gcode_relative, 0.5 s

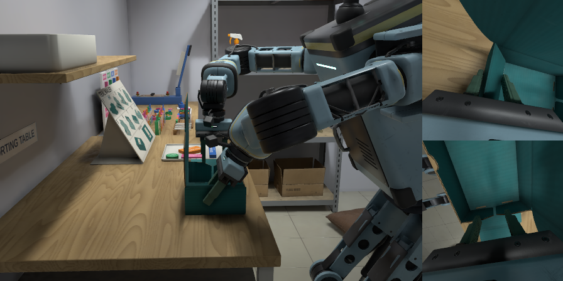R 453 -123 81, 0 1 -100, 100 3 0, 52. L 472 95 49, 57 -6 -82, 3 -100 10, 40. Base. Camera 476 1060 439, -1 -97 -25, -100 1 -1

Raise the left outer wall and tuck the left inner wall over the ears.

T1 G91 G1 X0.6 Y0.5 Z1.2 A0.0 B0.0 C0.0 S51.5
T2 G91 G1 X2.9 Y7.3 Z-3.9 A4.8 B-5.8 C0.0 S12.5
